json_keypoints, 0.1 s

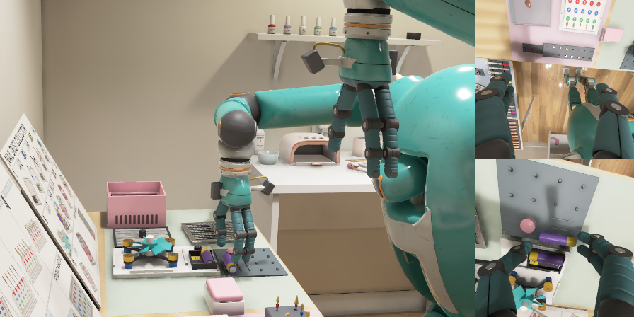R 438 -108 44, 0 -1 -100, -21 98 -1, 71, tips 0 -45 146, 12 43 147, -12 44 147. L 383 302 318, 0 0 -100, 0 -100 0, 126, tips 0 75 145, 12 -74 147, -12 -74 147. Base. Camera 746 1070 481, -25 -95 -21, -97 25 4
{"right": {"points": [437.5, -107.2, 164.1, 447.5, -152.8, 44.6, 428.5, -64.0, 43.6], "thumb": [0.0, -44.5, 145.5], "index": [11.5, 43.0, 146.7], "middle": [-11.5, 43.8, 146.6]}, "left": {"points": [383.3, 302.5, 438.3, 383.3, 228.9, 318.6, 383.3, 375.0, 318.0], "thumb": [0.0, 75.1, 145.4], "index": [11.5, -74.0, 146.5], "middle": [-11.5, -74.0, 146.5]}, "base": [0.0, 0.0, 0.000]}

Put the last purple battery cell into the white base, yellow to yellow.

{"right": {"points": [436.1, -105.1, 161.6, 445.5, -151.1, 42.1, 427.6, -61.6, 41.1], "thumb": [0.0, -44.8, 145.5], "index": [11.5, 42.6, 146.7], "middle": [-11.5, 43.5, 146.6]}, "base": [0.0, -0.1, 0.000]}
